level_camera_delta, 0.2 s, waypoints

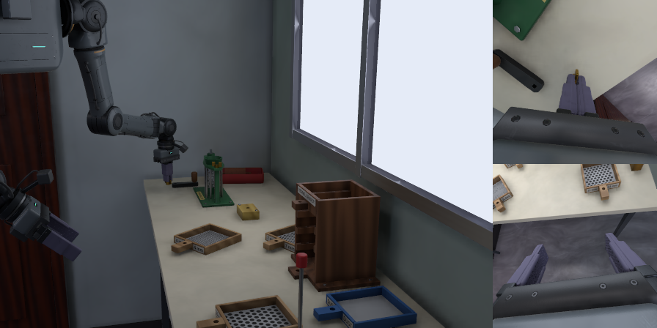R -363 418 1043, 69 67 25, 34 0 -94, 94. L -312 547 2056, 1 100 2, -66 3 -75, 4. Base. Camera 1408, 0 23 97, 100 0 0

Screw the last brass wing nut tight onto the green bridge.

R500500500 L524463504505484497496 B500500500
